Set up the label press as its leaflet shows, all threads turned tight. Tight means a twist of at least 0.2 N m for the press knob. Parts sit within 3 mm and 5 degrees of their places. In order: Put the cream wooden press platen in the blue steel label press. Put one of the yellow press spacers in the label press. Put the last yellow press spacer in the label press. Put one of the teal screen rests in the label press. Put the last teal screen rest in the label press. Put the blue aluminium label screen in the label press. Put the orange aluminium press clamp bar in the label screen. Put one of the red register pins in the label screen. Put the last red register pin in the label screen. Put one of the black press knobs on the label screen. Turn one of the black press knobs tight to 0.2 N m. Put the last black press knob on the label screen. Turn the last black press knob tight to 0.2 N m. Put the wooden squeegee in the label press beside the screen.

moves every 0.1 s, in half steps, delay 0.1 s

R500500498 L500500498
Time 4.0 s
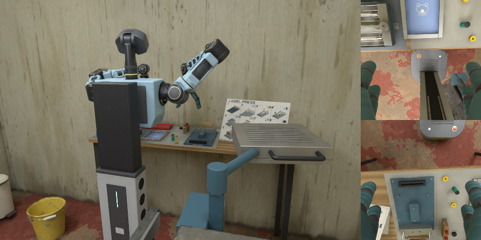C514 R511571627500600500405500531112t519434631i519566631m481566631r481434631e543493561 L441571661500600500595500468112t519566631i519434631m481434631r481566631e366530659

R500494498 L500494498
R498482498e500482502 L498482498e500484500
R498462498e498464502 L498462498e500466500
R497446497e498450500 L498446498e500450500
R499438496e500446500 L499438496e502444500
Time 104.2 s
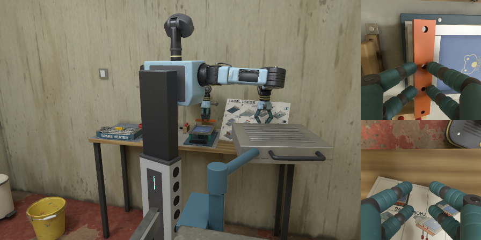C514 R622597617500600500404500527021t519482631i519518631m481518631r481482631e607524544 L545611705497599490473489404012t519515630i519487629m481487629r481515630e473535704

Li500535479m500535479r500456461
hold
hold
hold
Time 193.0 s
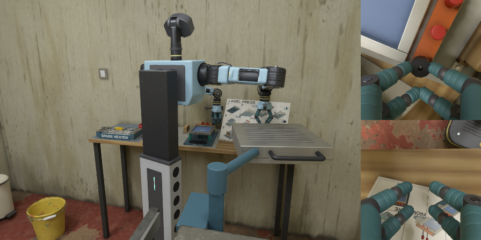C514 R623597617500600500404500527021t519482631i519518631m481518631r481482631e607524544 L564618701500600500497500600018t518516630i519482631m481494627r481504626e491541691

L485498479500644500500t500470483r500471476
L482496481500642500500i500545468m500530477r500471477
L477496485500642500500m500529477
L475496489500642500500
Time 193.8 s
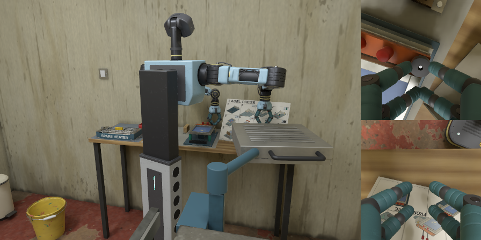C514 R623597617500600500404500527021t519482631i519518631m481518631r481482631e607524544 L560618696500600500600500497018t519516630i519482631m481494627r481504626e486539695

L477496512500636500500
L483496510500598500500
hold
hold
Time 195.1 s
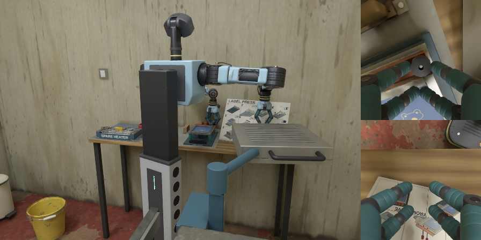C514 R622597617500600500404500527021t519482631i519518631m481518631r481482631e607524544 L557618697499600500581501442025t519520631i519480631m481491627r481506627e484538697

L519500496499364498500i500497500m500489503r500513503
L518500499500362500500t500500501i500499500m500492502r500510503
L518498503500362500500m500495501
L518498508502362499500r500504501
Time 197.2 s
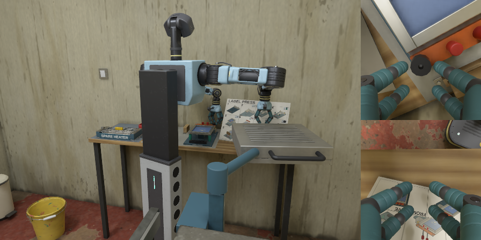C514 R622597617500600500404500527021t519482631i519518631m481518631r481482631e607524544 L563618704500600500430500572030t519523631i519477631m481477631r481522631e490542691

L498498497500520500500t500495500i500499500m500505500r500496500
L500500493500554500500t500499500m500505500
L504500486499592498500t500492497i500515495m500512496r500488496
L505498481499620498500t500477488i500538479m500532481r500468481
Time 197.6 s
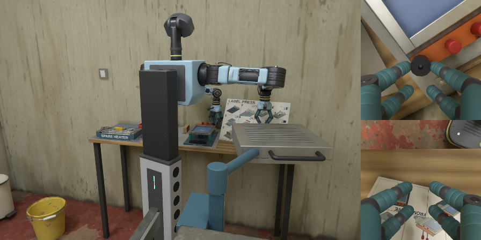C514 R622597617500600500404500527021t519482631i519518631m481518631r481482631e607524544 L563618703499600500445500583023t519519632i519480631m481484631r481514631e490542691

L503498477500632500500t500467479i500550461m500543464r500457464
L497498476500636500500t500469481i500547464m500533473r500467472
L493496476500638500500t500471484i500545467m500530477r500470476
L490496478500638500500t500472484i500544468m500529477r500471477
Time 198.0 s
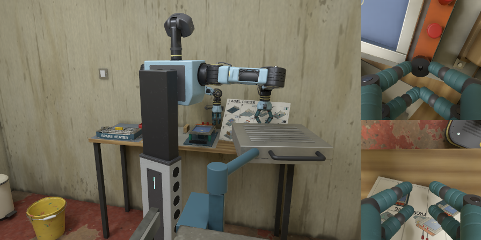C514 R623597617500600500404500527021t519482631i519518631m481518631r481482631e607524544 L564618700500600500506500600018t519516630i519482631m481494626r481504626e491541691

L486496480500630500500i500544469m500529478
L487496487500594500500t499473485r500472478
L489496493500552500500
L494496497
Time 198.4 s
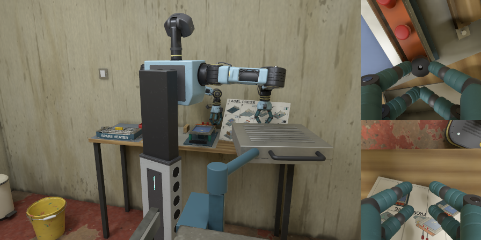C514 R623597617500600500404500527021t519482631i519518631m481518631r481482631e607524544 L563618697499600500570500571018t519516630i519482631m481494627r481504626e489541692

hold
hold
hold
L495496499502510499500
L494496497502526499500
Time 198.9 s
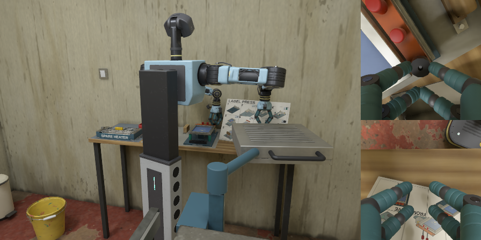C514 R623597617500600500404500527021t519482631i519518631m481518631r481482631e607524544 L563618697499600500576501565018t518517630i519482631m481494627r481504626e489541693

L487496494500564500500
L482496492500594500500
L483496494500582500500
L488496495500550500500
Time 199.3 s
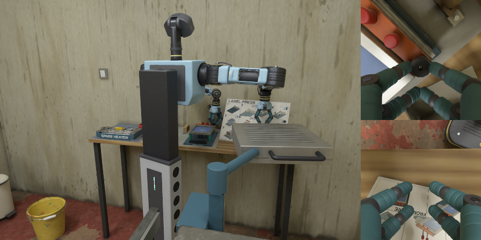C514 R623597617500600500404500527021t519482631i519518631m481518631r481482631e607524544 L562618696499600500591501541018t518517630i519482631m481494627r481504626e488540694

Li500545467r500471477
hold
Lt500471484m500529477
hold
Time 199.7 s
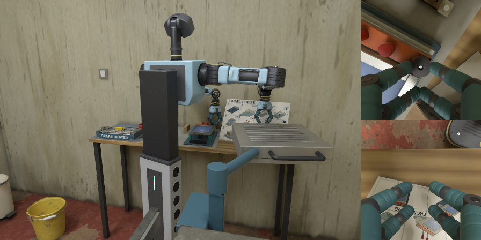C514 R623597617500600500404500527021t519482631i519518631m481518631r481482631e607524544 L561618696499600500598501521018t519517630i519483631m481494627r481504626e487540694

E493499
E473495
E442490
E408484
E380479
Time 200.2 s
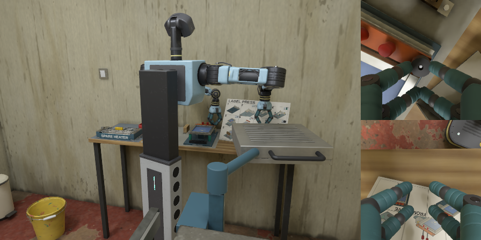C514 R623597617500600500404500527021t519482631i519518631m481518631r481482631e607524544 L561618696499600500598501521018t520517630i519483631m481494626r481504626e487540694

E361476
L496496499501502498500m500528477r500472477 E352475
L496496500i500545466r500472476 E356475
E372478
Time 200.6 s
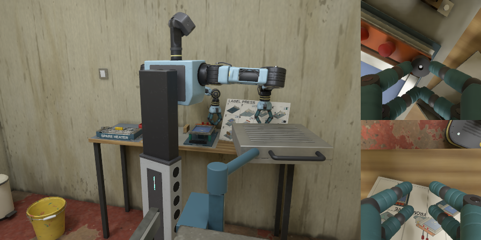C514 R623597617500600500404500527021t519482631i519518631m481518631r481482631e607524544 L561618696499600500598501521018t520517630i519483631m481494626r481504626e487540694

Lm500527477r500473476 E398482
Lm500526477r500474476 E433489
Lr500475477
Lm500525478r500476478
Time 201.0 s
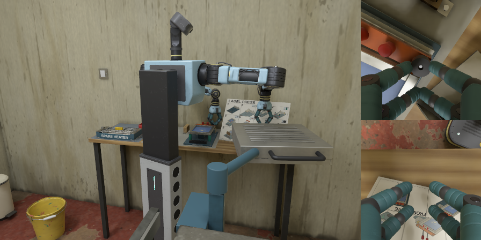C514 R623597617500600500404500527021t519482631i519518631m481518631r481482631e607524544 L561618696500600500598500521018t520517630i519483631m481494626r481504625e487540694

Lm500524479r500477479
Lm500523479r500478479
Lm500522480
Lm500521481r500479481
Lt499472485i500544468m500519483r500481483
R495486497 Lt499486495i500524489m500506494r500494494
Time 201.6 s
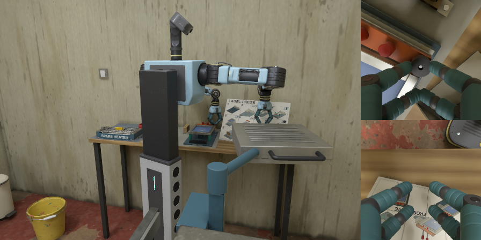C514 R623597617500600500404500527021t519482631i519518631m481518631r481482631e607524544 L561618696500600500598500521018t520517630i519483631m481494623r481504622e487540694

R495466493 Lt500501500i500499500m500492501r500508501
R494438489 Lt500502500i500498500m500490502r500510502
R492414485 Lt500504500i500496500m500489503r500511503
R491400483 L496482501t500506500i500493500m500489505r500513505
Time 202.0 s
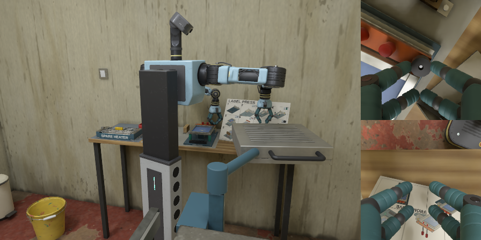C514 R622592616500600500404500527021t519482631i519518631m481518631r481482631e606523543 L560618696500600500598500520023t520519631i519480631m481489622r481509622e487540695

R491394481 L498458500t499507500i500493500m500489506r500513506
R491404483 L495428497500512500500t499504501i500496500m500490506r500512506
R494420485 L491402491500534500500
R494446489 L484396486500562500500
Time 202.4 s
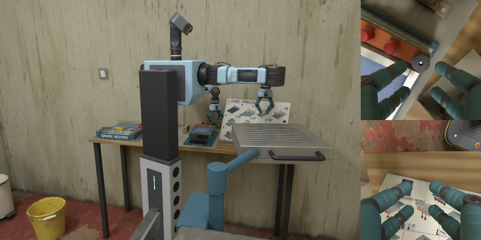C514 R621576614500600500404500527021t519482631i519518631m481518631r481482631e604521539 L560612696500600500598500519036t519526631i519474631m481476628r481523628e486537696

R495470495 L479406483500586500500r500502502
L475418479498604500500m500499501r500501501
L474426478498612500500m500500501
L472430478498616502500e484458513
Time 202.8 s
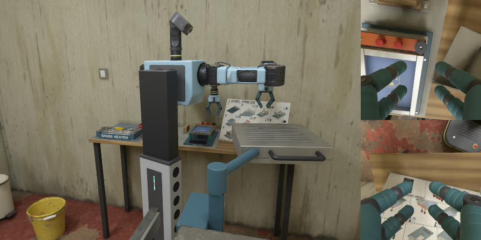C514 R621569612500600500404500527021t519482631i519518631m481518631r481482631e604520538 L558596694500600501597500477036t519526631i519474631m481473631r481527631e482529700

Re500500502 L472430478500616500500r500499500
L472430478500616500500m500501500
L472432478500616500500
L474430478500616502500m500501500r500499500
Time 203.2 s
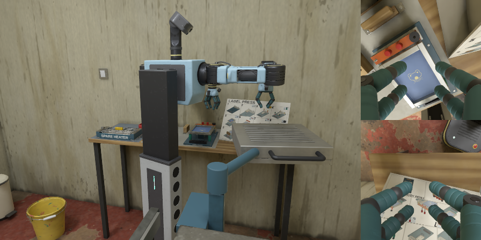C514 R621569613500600500404500527021t519482631i519518631m481518631r481482631e604520538 L554585690501600500562500422036t519526631i519474631m481473631r481527631e478523703

L474430478500616502500
L474432478498614502500
L472432478498612500500
L475440481498600500500
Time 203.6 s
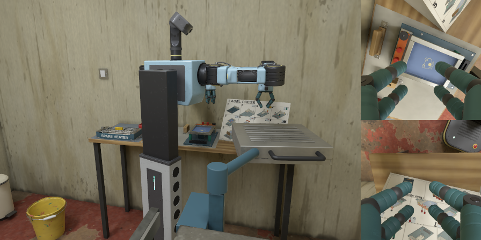C514 R621569613500600500404500527021t519482631i519518631m481518631r481482631e604520538 L550574686500600501501501400036t519526631i519474631m481474631r481526631e475518704

R496498499 L480450485500582500500
L486466490500556502500
L491482493500532502500
hold
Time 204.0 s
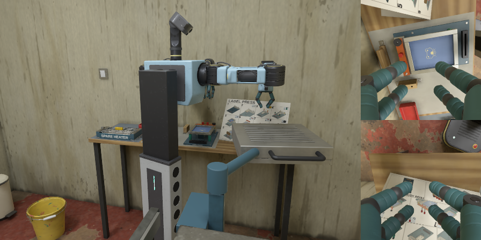C514 R621569612500600500404500527021t519482631i519518631m481518631r481482631e604520538 L547565684500600500453500412036t519526631i519474631m481474631r481526631e473515705

L496498499500504500500
hold
hold
hold
hold
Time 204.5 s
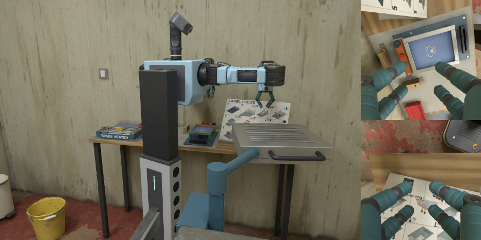C514 R621569612500600500404500527021t519482631i519518631m481518631r481482631e604520538 L547564683500600500447500415036t519526631i519474631m481474631r481526631e473515705

hold
R496498501
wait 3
R496496499 L498498500e504490497
R496486499e502488502 L498488500e502482498
R496470499e502472502 L498472498e502468500
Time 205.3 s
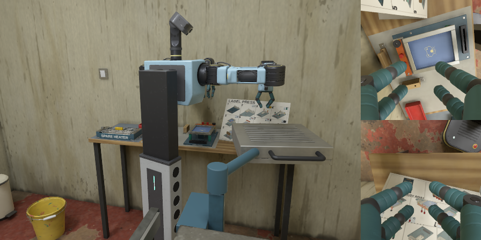C514 R621569613500600500404500527021t519482631i519518631m481518631r481482631e604520538 L547564683500600500448500415036t519526631i519474631m481474631r481526631e473514705

R496452501e503454504 L496452499e502456500
R496438501e503444504 L496438499e502444500
R496432499e503440504 L496432499e502440500
R498432498e503440504 L496432501e502438500
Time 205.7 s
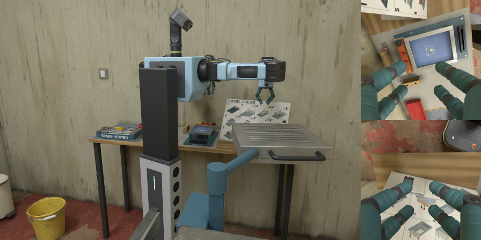C514 R621563613500600500404500527021t519482631i519518631m481518631r481482631e604514538 L547558683500600500447500415036t519526631i519474631m481474631r481526631e473508704

R498438498e503442504 L496438501e502440500
R498448500e502444502 L496450501e500446500
R496466501e500456502 L496468499e500462500
hold
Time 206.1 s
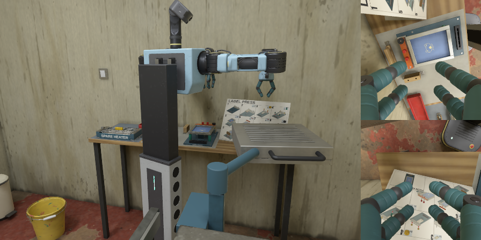C514 R621552613500600500404500527021t519482631i519518631m481518631r481482631e604504538 L547547683500600500448500415036t519526631i519474631m481474631r481526631e473498704

hold
hold
L498498500
hold
hold
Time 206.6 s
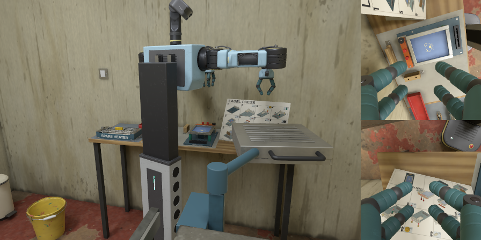C514 R621551613500600500404500527021t519482631i519518631m481518631r481482631e604501538 L547546683500600500448500415036t519526631i519474631m481474631r481526631e473495705

B500500499
B502499494
B505496485
B508494475
B510492466
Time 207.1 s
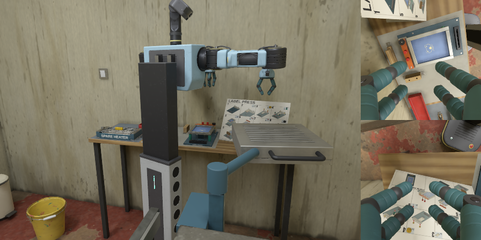C514 R622550610500600500404500529021t519482631i519518631m481518631r481482631e604501536 L549545682500600500446500416036t519526631i519474631m481474631r481526631e477495705

B512490458
B515487450
B517485443
B519484436
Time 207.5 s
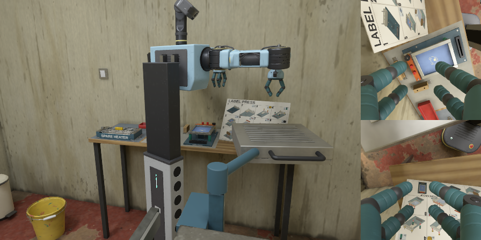C514 R630550595500600500409500541021t519482631i519518631m481518631r481482631e603501524 L567546676500600500436500423036t519526631i519474631m481474631r481526631e497495707

B520482430
B521481426
B522480423
B523480420
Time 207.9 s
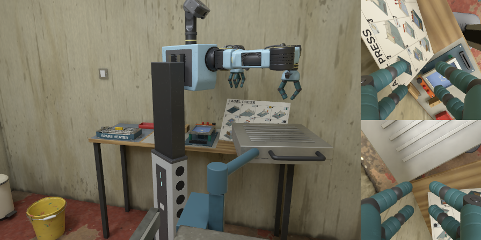C514 R639550567500600500419500558021t519482631i519518631m481518631r481482631e598501503 L594546659500600500422500438036t519526631i519474631m481474631r481526631e532495704

B523479418
B523479418
B523479420
B523480422
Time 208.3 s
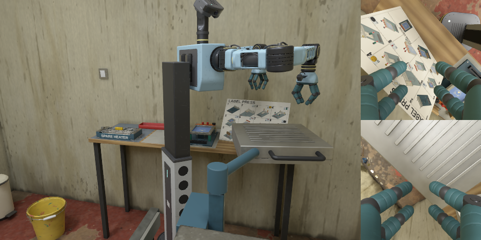C514 R642550533500600500435500576021t519482631i519518631m481518631r481482631e586501480 L620545633500600500409500459036t519526631i519474631m481474631r481526631e571495692

B522481425
B521482429
B519483434
B517485440
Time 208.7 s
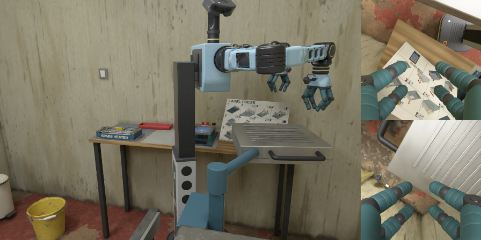C514 R637551501500600500454500589021t519482631i519518631m481518631r481482631e570501463 L639545603500600500402500481036t519526631i519474631m481474631r481526631e604495672

B515487447
B513489455
B511491464
B508494473
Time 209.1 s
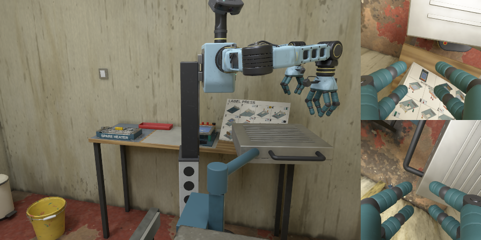C514 R629551479500600500470500595021t519482631i519518631m481518631r481482631e557501453 L647545580500600500400500497036t519526631i519474631m481474631r481526631e624495654

B505496482
B503498491
hold
hold
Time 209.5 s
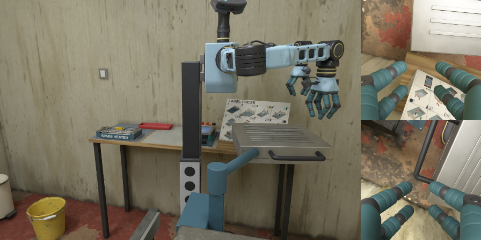C514 R625550472500600500475500597021t519482631i519518631m481518631r481482631e552501449 L649545571500600500400500503036t519526631i519474631m481474631r481526631e631495646

hold
hold
hold
E503500
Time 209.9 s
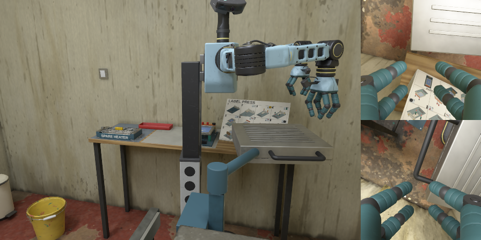C514 R625550472500600500475500597021t519482631i519518631m481518631r481482631e552501449 L649545572500600500400500503036t519526631i519474631m481474631r481526631e631495646

E515500
E537502
E565503
E593505
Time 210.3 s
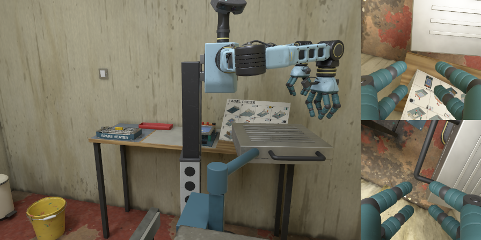C514 R625550472500600500475500597021t519482631i519518631m481518631r481482631e552501449 L649545571500600500400500503036t519526631i519474631m481474631r481526631e631495646

E619506
E640507
E656508
E667509
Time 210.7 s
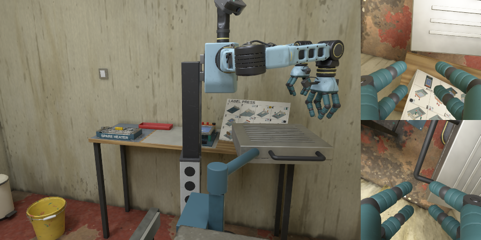C514 R625550472500600500475500597021t519482631i519518631m481518631r481482631e552501449 L649545571500600500400500503036t519526631i519474631m481474631r481526631e631495646

E671509
E670509
E661509
E647508
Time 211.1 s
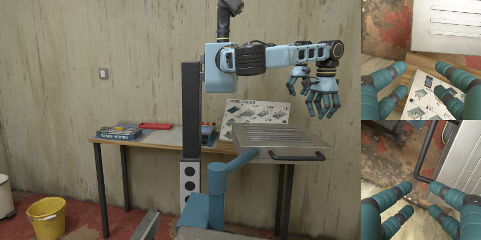C514 R625550472500600500475500597021t519482631i519518631m481518631r481482631e552501449 L649545572500600500400500503036t519526631i519474631m481474631r481526631e631495646

E627507
E603505
E575504
E545502
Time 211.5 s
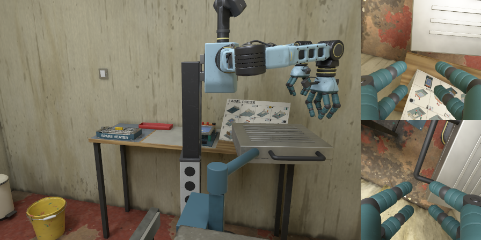C514 R625550472500600500475500597021t519482631i519518631m481518631r481482631e552501449 L649545571500600500400500503036t519526631i519474631m481474631r481526631e631495646

hold
hold
hold
hold
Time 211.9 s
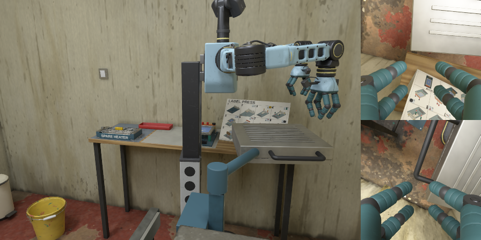C514 R625550472500600500475500597021t519482631i519518631m481518631r481482631e552501449 L649545571500600500400500503036t519526631i519474631m481474631r481526631e631495646

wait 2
L497500528501500499500
L497502557503500500500
L496502593506500500500
L496504619508500500500
